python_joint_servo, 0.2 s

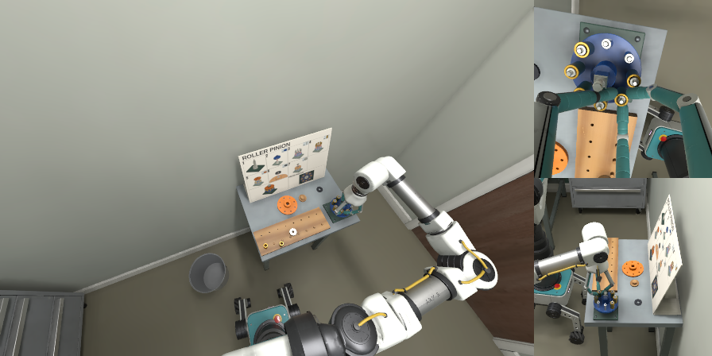R joints 82 86 -61 108 -88 101 35, 442 -428 877, 0 0 -100, -97 23 0, 12, tips 0 -14 199, 10 5 200, -11 6 199. Torso joints 219. Base. Camera 193 -27 1725, 50 -12 -86, -24 -97 -1
arm.servo_j([1.426, 1.500, -1.059, 1.886, -1.538, 1.765, 0.619])
arm.gripper.move(0.012)
arm.move_thumb(0.000, -0.014, 0.199)
arm.move_index(0.010, 0.005, 0.200)
arm.move_middle(-0.011, 0.006, 0.199)
torso.move(0.219)
base.move(0.000, 0.000, 0.000)

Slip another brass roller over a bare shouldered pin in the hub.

arm.servo_j([1.427, 1.500, -1.057, 1.887, -1.537, 1.766, 0.620])
arm.gripper.move(0.000)
arm.move_thumb(0.000, -0.011, 0.198)
arm.move_index(0.008, 0.002, 0.199)
arm.move_middle(-0.008, 0.003, 0.198)
